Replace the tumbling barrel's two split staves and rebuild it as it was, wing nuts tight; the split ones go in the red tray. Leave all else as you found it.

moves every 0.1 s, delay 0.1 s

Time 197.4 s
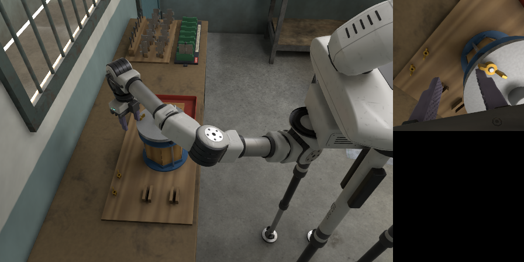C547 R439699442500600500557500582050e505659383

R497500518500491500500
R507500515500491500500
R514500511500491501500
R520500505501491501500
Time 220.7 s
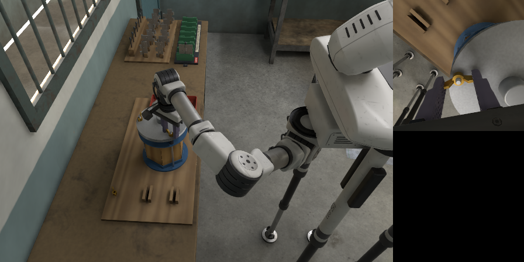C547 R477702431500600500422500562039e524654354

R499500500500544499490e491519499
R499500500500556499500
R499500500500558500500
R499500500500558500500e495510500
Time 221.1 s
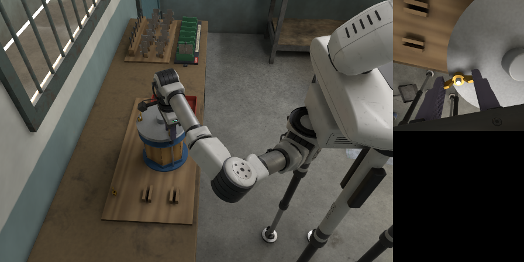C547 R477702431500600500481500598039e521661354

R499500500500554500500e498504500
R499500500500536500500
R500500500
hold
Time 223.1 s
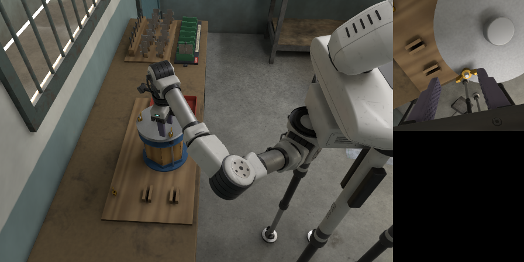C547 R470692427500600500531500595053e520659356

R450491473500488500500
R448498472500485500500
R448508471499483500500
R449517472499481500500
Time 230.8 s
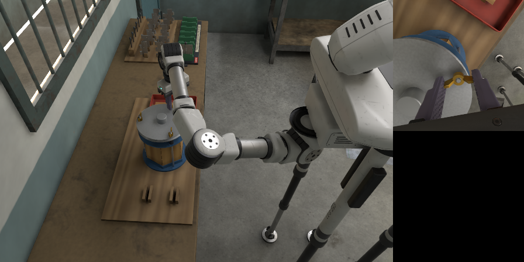C547 R479700466500600500578500562039e504664382

hold
R499503499500500500511
hold
hold
hold
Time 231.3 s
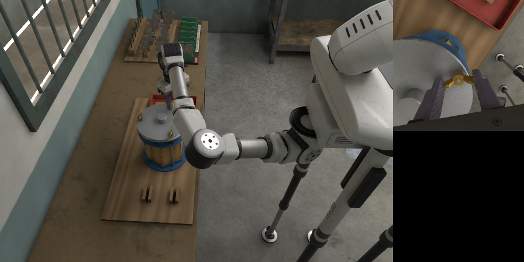C547 R479701466500600500578500562050e504664382

R501499499
R507495494
R512493490
R514495497
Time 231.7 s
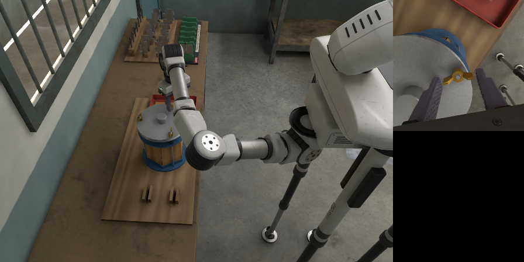C547 R482700464500600500578500562050e505663379

R512498507
R501500513500498500500
R489501514500495500500
R486500518500492500500
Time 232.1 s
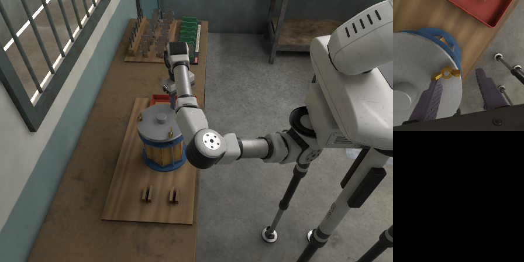C547 R483699468500600500576500565050e504662383

R489500521500491500500
R498501521500491500500
R505500517500491500500
R512500510500492500500
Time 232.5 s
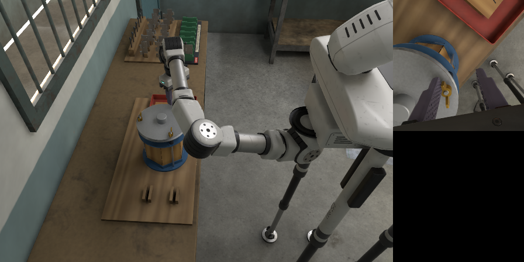C547 R481699475500600500567500574050e503661390

R517500504501492500500
R518500495501491500500
R516500489500491500500
R511500484500491500500
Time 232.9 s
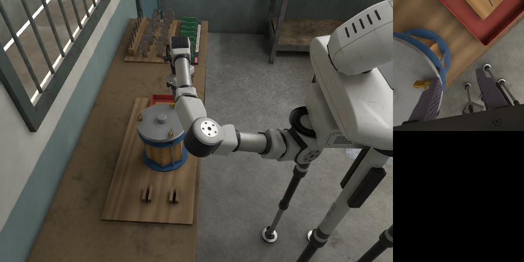C547 R487699475500600500557500582050e504659388

R503500483500490500500e504502484
R493500485500490500500
R485500489499491499500
R479501495499491500500
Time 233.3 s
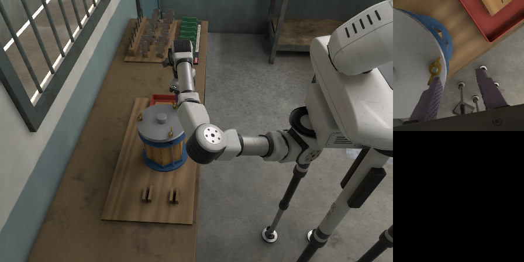C547 R486699469500600500546500589049e505659383

R477501502500491500500
R478501509500491500500
R482501514500491500500
R491500518500491500500
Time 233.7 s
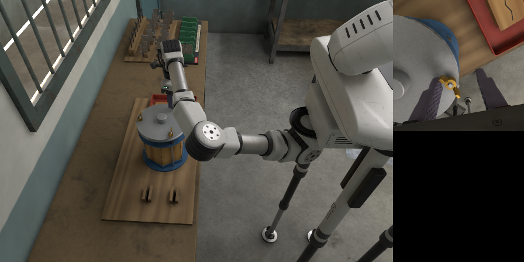C547 R477700472500600500534500594050e504659387

R499500518500491501500
R508500514500491501500
R515500510500491500500
R519500503501491500500
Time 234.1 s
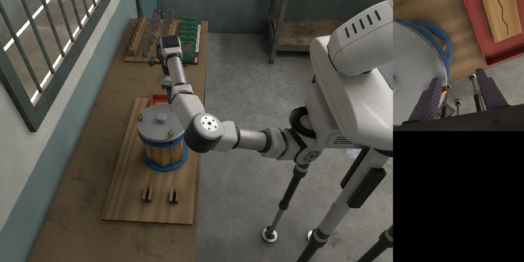C547 R479700477500600499521501598050e504657392

R519500497501491500500
R516500490500491500500
R509499486500491500500
R499500484500491500500
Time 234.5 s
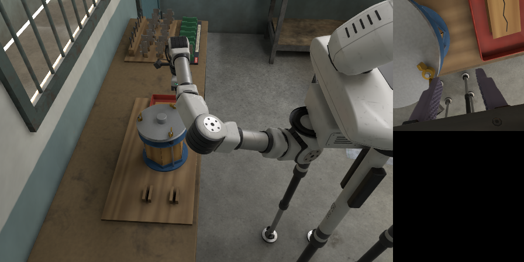C547 R485700474499600500508500600049e505655387

R491500484500491499500
R483500487499491499500
R478501492499491500500
R475501499500491500500
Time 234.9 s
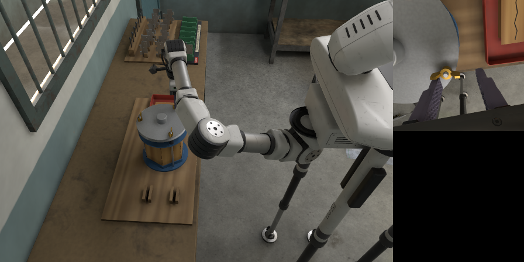C547 R480700470500600500495500600050e506655385

R478501506500491500500
R485501512500491500500
R493500516500491501500
R502500517500491501500
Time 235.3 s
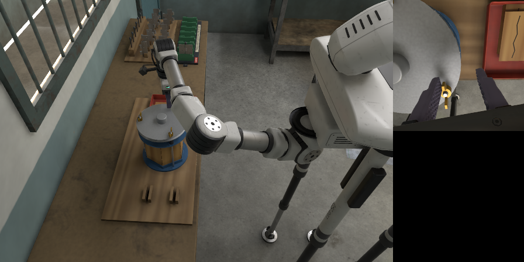C547 R473700473500600500482500598050e505655390

R510500515500491500500
R516500510500491500500
R519500504501491500500
R519500497501491500500
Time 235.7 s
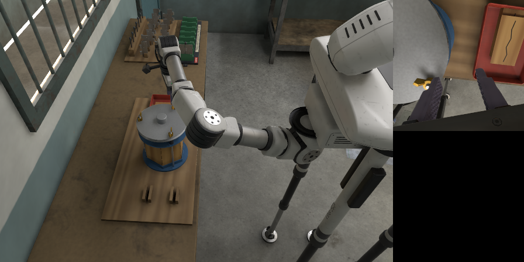C547 R478700477500600500469500595050e505653392

R514500490500491500500
R505500485500491500500
R498500482500491499500
R489499481500491499500e502503487
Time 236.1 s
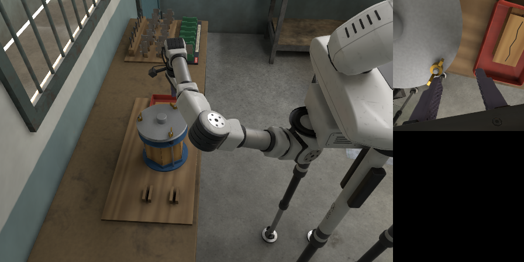C547 R481700473500600501457499590049e507652386

R482500483499491500500
R477501490499491500500
R477501497500491500500
R483500505500491500500
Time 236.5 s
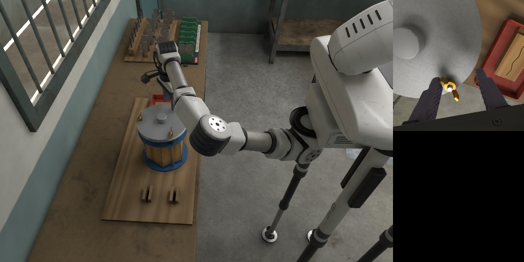C547 R473700468500600500446500584050e507653385

R489500511500491500500
R496500516500491500500
R503500518500491501500e494505514
R511500516500491501500e494510509
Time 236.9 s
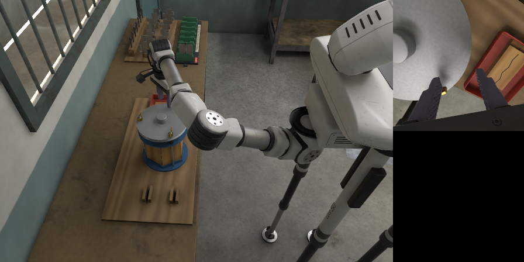C547 R470700473500600500435500576050e505653391

R517501512500491500500e496508504
R519500504500491500500e501500497
R516500496500491500500e504495490
R510500488501491500500
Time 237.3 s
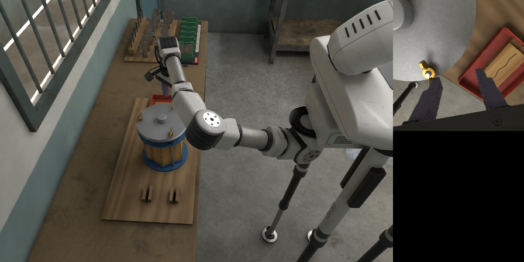C547 R477700475499600500426500567049e505654390

R507500483501492499500
R508500484500495499500
R510500487
R506501490
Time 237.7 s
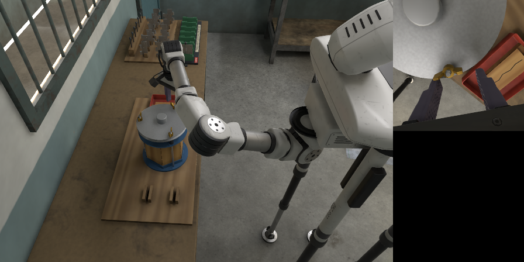C547 R480700469500600500421500561050e508653384

R500502491500500500500
R496503493
R496503495
hold
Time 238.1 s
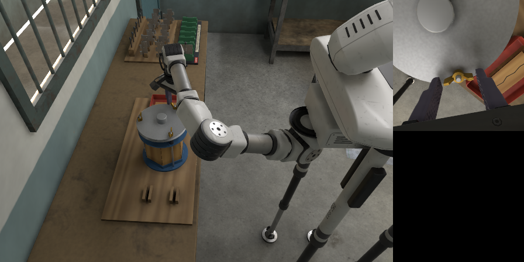C547 R480702466500600500421500561050e508653381

R499500499
R500500500500500500460
R500500500500500500460
R500500500500500500460
hold
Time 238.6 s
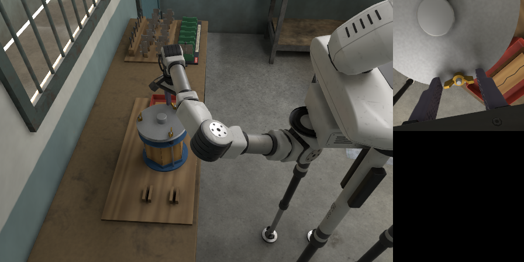C547 R480702466500600500421500561048e508653381

R500500500500500500460
R500500500500500500490
R500500500500504500490
R500500500500523500490
